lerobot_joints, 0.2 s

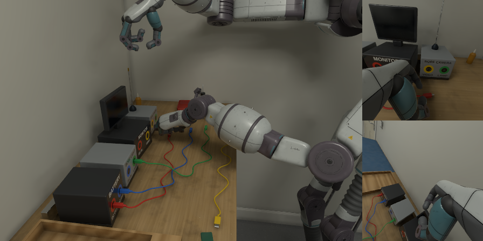R joints 96 28 -68 89 60 -83 42, 803 -22 421, -1 -1 -100, 97 24 -1, 11, tips 24 36 133, 26 80 135, 9 54 92. L joints 43 9 -47 87 23 -55 58, 716 -197 30, -3 -57 -82, -100 4 0, 11, tips 24 -36 133, 26 -81 135, 8 -54 92. Torso joints 555. Base. Camera 798 870 594, -11 -90 -43, -99 14 -3
{"right_j1.pos": 95.6, "right_j2.pos": 28.3, "right_j3.pos": -67.8, "right_j4.pos": 89.0, "right_j5.pos": 60.1, "right_j6.pos": -83.1, "right_j7.pos": 42.1, "right_grip.pos": 9, "right_thumb_x.pos": 24.3, "right_thumb_y.pos": 36.1, "right_thumb_z.pos": 133.0, "right_index_x.pos": 25.9, "right_index_y.pos": 80.2, "right_index_z.pos": 135.1, "right_middle_x.pos": 8.9, "right_middle_y.pos": 53.9, "right_middle_z.pos": 92.4, "left_j1.pos": 42.9, "left_j2.pos": 8.8, "left_j3.pos": -46.9, "left_j4.pos": 86.7, "left_j5.pos": 22.9, "left_j6.pos": -54.8, "left_j7.pos": 58.2, "left_grip.pos": 9, "left_thumb_x.pos": 24.0, "left_thumb_y.pos": -35.9, "left_thumb_z.pos": 133.2, "left_index_x.pos": 26.0, "left_index_y.pos": -80.5, "left_index_z.pos": 135.3, "left_middle_x.pos": 8.3, "left_middle_y.pos": -54.1, "left_middle_z.pos": 92.5, "t1.pos": 554.8, "forward.pos": 0.0, "left.pos": 0.0, "turn_left.pos": 0.0}

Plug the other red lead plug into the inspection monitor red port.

{"right_j1.pos": 95.6, "right_j2.pos": 28.2, "right_j3.pos": -67.8, "right_j4.pos": 89.0, "right_j5.pos": 60.1, "right_j6.pos": -83.1, "right_j7.pos": 42.1, "right_grip.pos": 9, "right_thumb_x.pos": 24.1, "right_thumb_y.pos": 35.5, "right_thumb_z.pos": 132.9, "right_index_x.pos": 26.0, "right_index_y.pos": 80.4, "right_index_z.pos": 134.5, "right_middle_x.pos": 8.9, "right_middle_y.pos": 54.1, "right_middle_z.pos": 92.1, "left_j1.pos": 42.9, "left_j2.pos": 6.9, "left_j3.pos": -47.1, "left_j4.pos": 84.0, "left_j5.pos": 21.3, "left_j6.pos": -53.4, "left_j7.pos": 58.6, "left_grip.pos": 9, "left_thumb_x.pos": 23.9, "left_thumb_y.pos": -36.1, "left_thumb_z.pos": 133.1, "left_index_x.pos": 25.8, "left_index_y.pos": -80.3, "left_index_z.pos": 134.5, "left_middle_x.pos": 8.2, "left_middle_y.pos": -54.1, "left_middle_z.pos": 92.4, "t1.pos": 554.8, "forward.pos": 0.1, "left.pos": 0.0, "turn_left.pos": 0.0}
